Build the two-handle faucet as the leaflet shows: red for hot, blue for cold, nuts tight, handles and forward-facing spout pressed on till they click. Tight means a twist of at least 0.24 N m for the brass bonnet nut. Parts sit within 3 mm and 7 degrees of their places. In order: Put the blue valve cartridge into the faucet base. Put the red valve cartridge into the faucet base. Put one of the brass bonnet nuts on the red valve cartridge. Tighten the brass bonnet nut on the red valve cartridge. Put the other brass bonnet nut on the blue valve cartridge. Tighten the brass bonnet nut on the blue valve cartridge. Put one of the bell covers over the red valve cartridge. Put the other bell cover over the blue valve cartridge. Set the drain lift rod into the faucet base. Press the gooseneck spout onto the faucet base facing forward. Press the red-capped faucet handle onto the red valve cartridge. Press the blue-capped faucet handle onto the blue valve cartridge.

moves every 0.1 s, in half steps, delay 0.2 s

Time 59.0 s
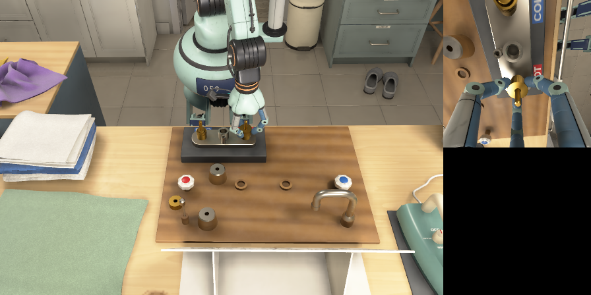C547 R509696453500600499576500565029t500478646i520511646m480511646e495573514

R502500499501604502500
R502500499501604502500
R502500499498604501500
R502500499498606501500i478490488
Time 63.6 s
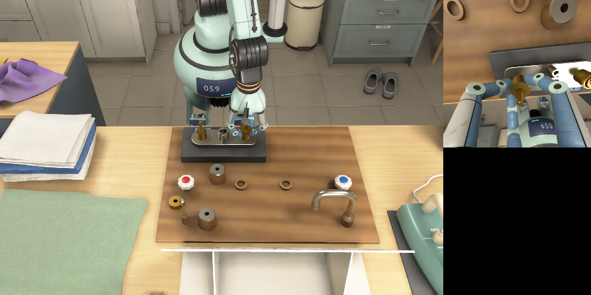C547 R510696453500600500421500561028t500481645i524509647m479499643e496574514

Rt500497500i504503500m497504501
Rt500490500i508507499m491509501
Rt500488501i505506500m492516503
Rt500490501m494516502
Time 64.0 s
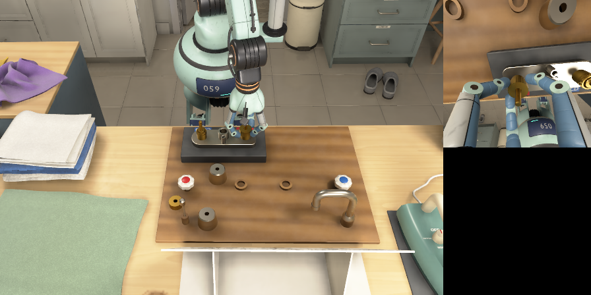C547 R510696453500600500420500560038t500475645i528512647m474501644e495574514

Rt500496501i500502500m499510502
R500500500500476500500
R500498500500434500500
R498498501502404499500
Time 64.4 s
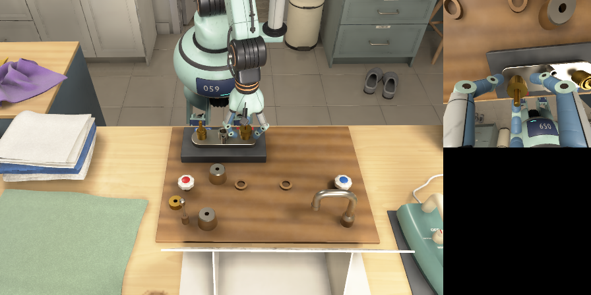C547 R509696453500600500416500554052t500466646i530516647m470516647e495574514

R498498501502394499500
R500500500499416498500m500501500
R502500499499460498500
R500500500
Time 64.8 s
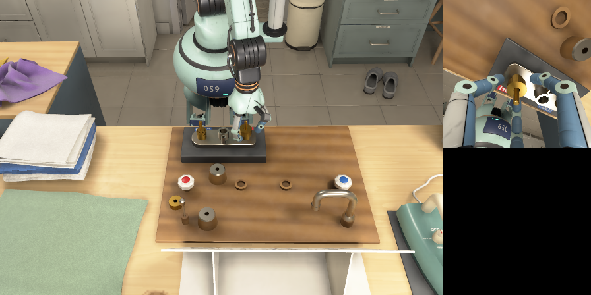C547 R509696453500600500401500488052t500466646i530516647m470516647e495573514

hold
hold
Rt500511500i489494500m510494500
Rt500512500
Rt500511500i490495500m510494500
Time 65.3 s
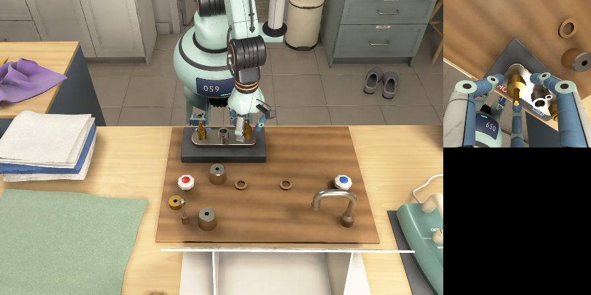C547 R509696453500600500401500484048t500469647i528515647m472516647e495573514

Rt500505498i493497497m507496497
Rt500509495i487493493m512493493
Rt500515492i480489488m520489489
R500500500501522502500t500516493i479488488m520489489
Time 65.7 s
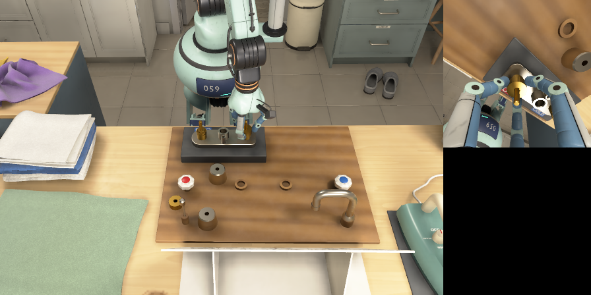C547 R509696453500600500401500484032t500476647i521511647m479512647e495573514

R500500500501562502500i480489489
R500500500500570500500
R500500500500538500500i478493489m516485490
R500498500500510500500i478495490m515482490
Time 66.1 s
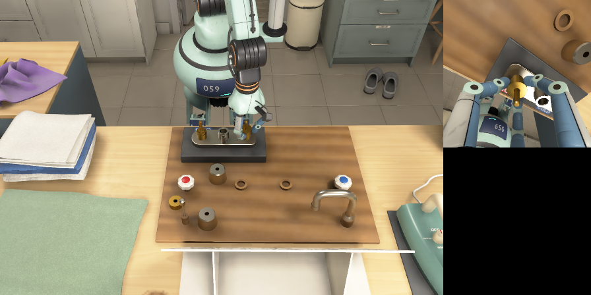C547 R509696453500600500401500512029t500477646i521508646m482515646e495574514

Ri477497490m514480490
hold
Ri477498490m514479489
R500498503500504500500
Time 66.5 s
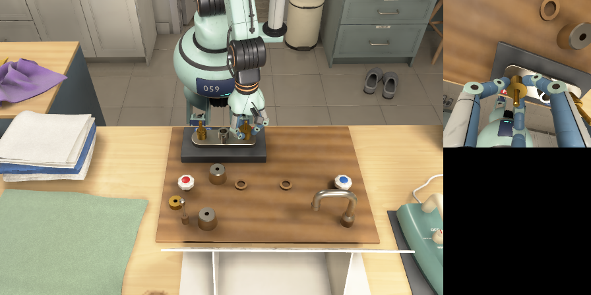C547 R509696453500600500402500522029t500478646i520507645m483516646e495574514

R500498503498520501500i477499490m513478489
R501498502498534501500
R501498502501528502500m512477489
hold
R501500502500504500500m512476489
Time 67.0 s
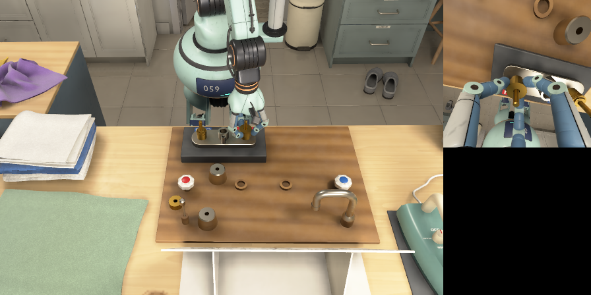C547 R509696453500600499407500536029t500477646i520509645m482515646e495574514

hold
Rt500516492i478498490m512474488
Rt500513494i485495493m512482491
Rt500504498i494500498m504494498
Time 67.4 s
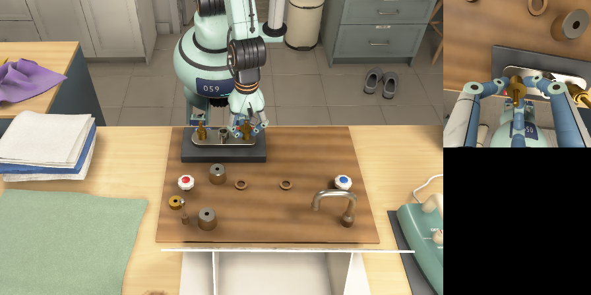C547 R509696453500600499407500538029t500477646i520509645m482515646e495573514

Rt500498500i500501500m502504500
Rt500496500i501502500m499504500
Rt500495501i502503500m497505500
Rt500488501i510508500m491509500
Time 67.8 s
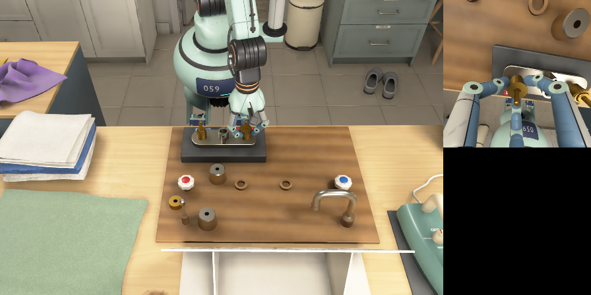C547 R510696453500600500408500538034t500475646i523509646m478512646e495573514

Ri510508500m491506500
Rt500494500i507506500m493503500
Rt500498500m497500500
hold
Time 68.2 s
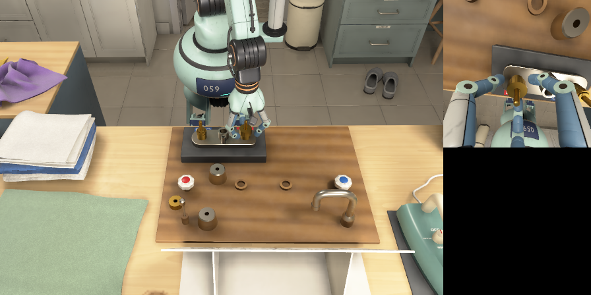C547 R509696453500600500408500539056t500464647i532517646m470519646e495573514

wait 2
R500496500
R500478500
R499458498
R495442493500498500500
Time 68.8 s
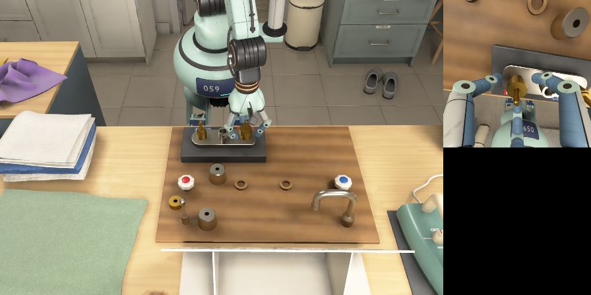C547 R509696453500600500408500539057t500464647i532518646m469519646e495573515

R486438483500494500500
R461452459500484500500
R440470435502476499500i500500501
R429486423502472499500
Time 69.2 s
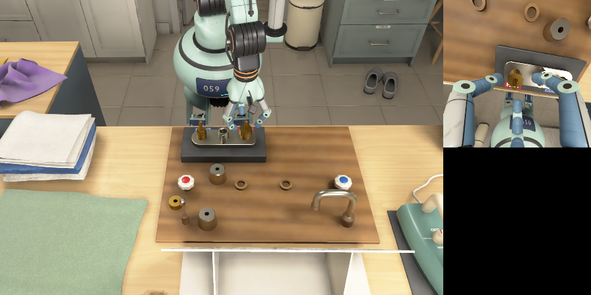C547 R507683450500600499406500535057t500464647i532518646m469519646e493570519

R426492420500470500500
R426496420498470501500i499500500
R426502420498470501500
R428514421500470500500
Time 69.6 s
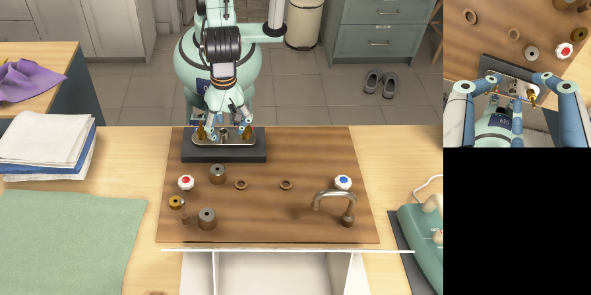C547 R489680432501600500401501511057t500464647i532518647m469519646e488577508

R428526421500470500500
R431540426498472501500
R438554433498476501500
R447562442498478501500
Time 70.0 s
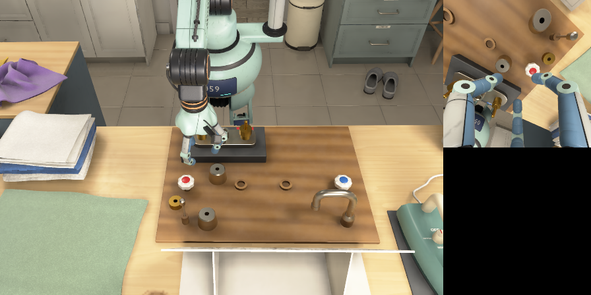C547 R475683417501600501400501491057t500464647i532518647m469519646e482589494

R457564452498482501500
R469552466497486500500
R479536478497492500500
R491518487498496501500
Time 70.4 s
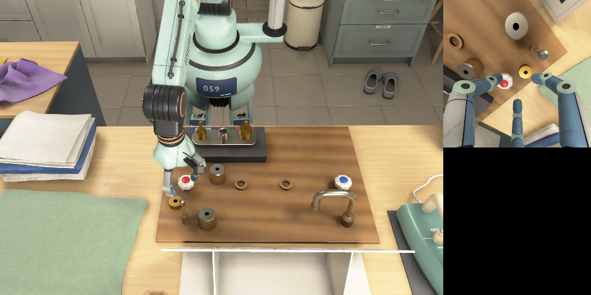C547 R464696405500600501403501476057t500464647i532518647m469519646e476604484

hold
hold
hold
R500516503
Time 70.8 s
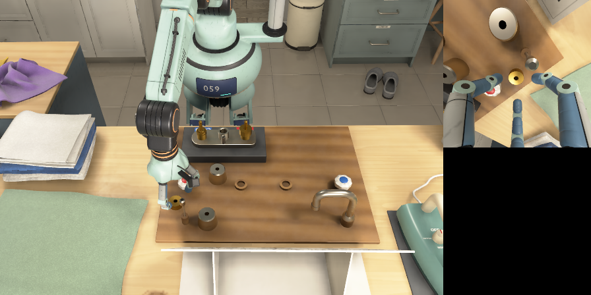C547 R462700403500600500404500473057t500464647i532518647m469519646e476606483

R500532503
R500540503
R500540503498500501500
R500536503
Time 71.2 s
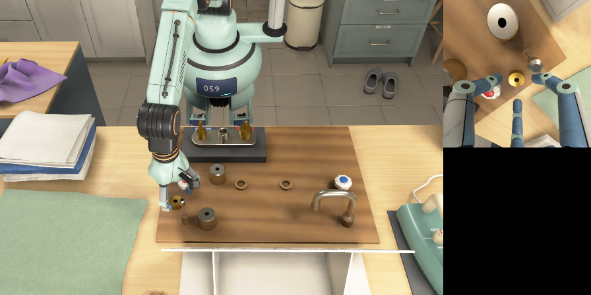C547 R462704403500600500404500473057t500464647i532518647m469519646e476608482

R500526500
R502514499
hold
hold
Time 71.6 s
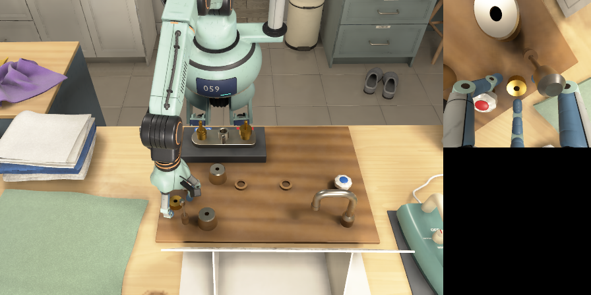C547 R462711403500600499404499473057t500464647i532518647m469519646e476610480

hold
Rt500512500i489494500m509494501
hold
Rt500512500i489493500m510493500
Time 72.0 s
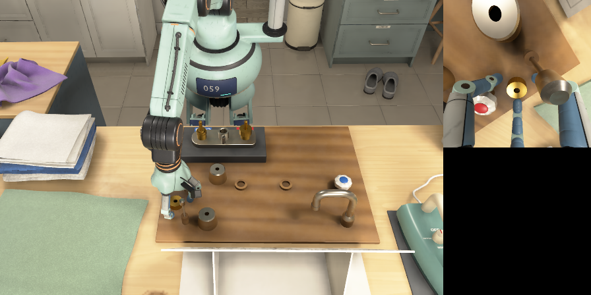C547 R462711403500600499404499473052t500466647i530517647m470518647e476610480

Rt500503499i496498498m504497498
Rt500509497i490494496m511494496
Rt500514494i483490491m518490491
Rt500518492i479488489m521488489
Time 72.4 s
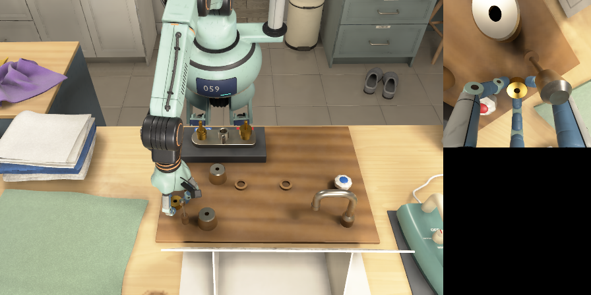C547 R462711403500600499404499473032t500476646i520512646m479512646e476610480

hold
R500488500t500516493
R500468500
R500444500m521488489
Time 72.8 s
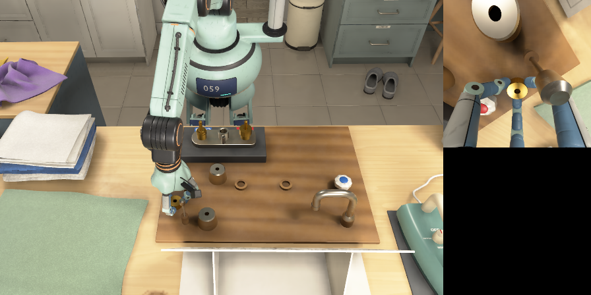C547 R462710403500600499404499473029t500478646i519511646m479512646e476610481

R499420498
R501408509500496500500
R508406526502486499500
R514424544502476499500
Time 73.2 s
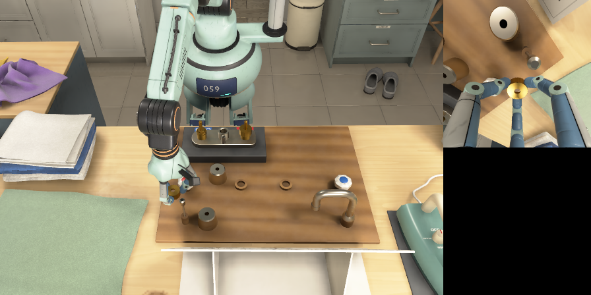C547 R462695404500600499404499472029t500478646i519511646m480512646e476602485

R519450558500470500500
R523472567500464500500
R522486570503462500500
R522494570503462500500
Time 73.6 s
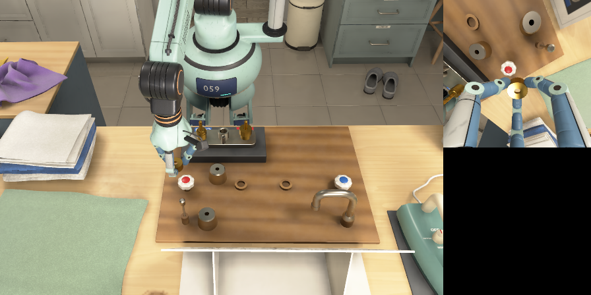C547 R466683416500600498412499452029t500478646i519511646m480512646e479588496

R521496568502464499500
R521498568502464499500
R521500568502464499500
R523500567502464499500
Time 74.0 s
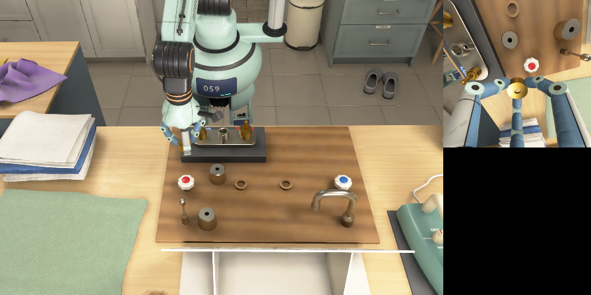C547 R471682431500600499429499429029t500478646i519511646m480512646e482578507

R524498569502462499500
R522498565502464499500
R518500561500468500500
R515500548501474502500
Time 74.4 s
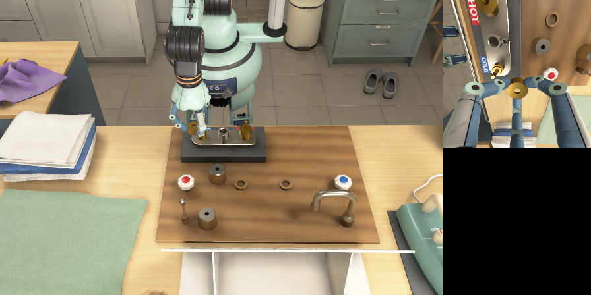C547 R476682446500600499451499413029t500478646i519511646m480512646e484571518

R511500536503480500500
R508500521502488499500
R504500509
hold
